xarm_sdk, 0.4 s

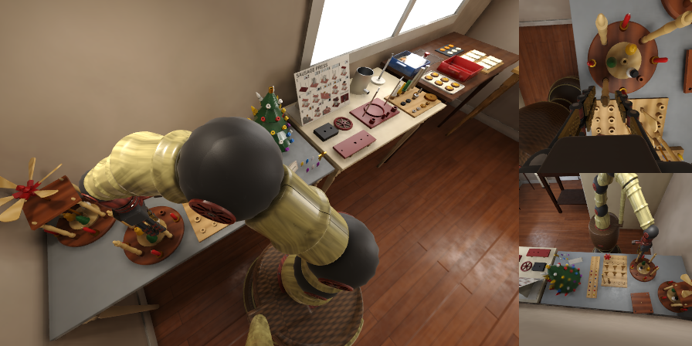R 377 427 925, -2 1 -100, 98 17 -2, 40. Base. Camera 40 170 1589, 50 -21 -84, -38 -92 1
arm.set_servo_cartesian([377.4, 426.7, 924.8, -179.1, -0.9, 99.9])
arm.set_gripper_position(261)
base.move(0.0, 0.0, 0.0)

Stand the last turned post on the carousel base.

arm.set_servo_cartesian([386.8, 417.7, 995.5, -178.9, -0.9, 99.9])
base.move(-0.1, -0.1, 0.0)
